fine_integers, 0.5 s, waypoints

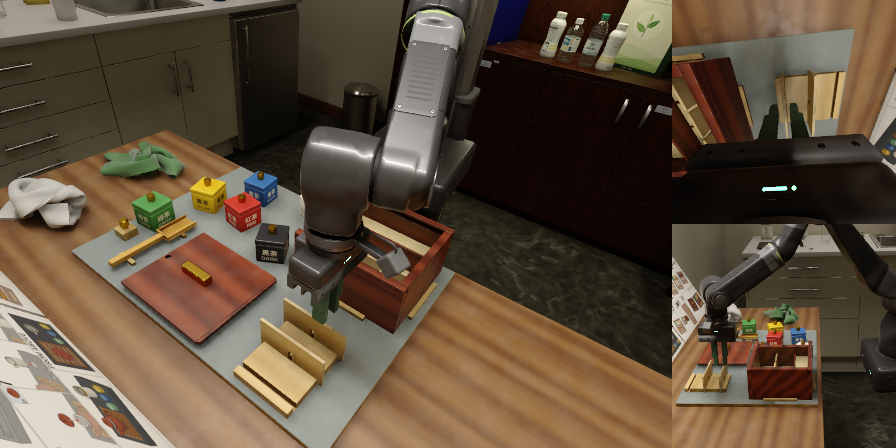R 646 103 104, 0 0 -100, 100 -10 0, 16. Base. Camera 974 274 539, -70 -36 -61, -51 86 8
64560,10341,10389,23252,21107,27,1591,0,0,0

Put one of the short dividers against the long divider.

64457,10383,6396,23253,21109,21,1591,-19,-22,0
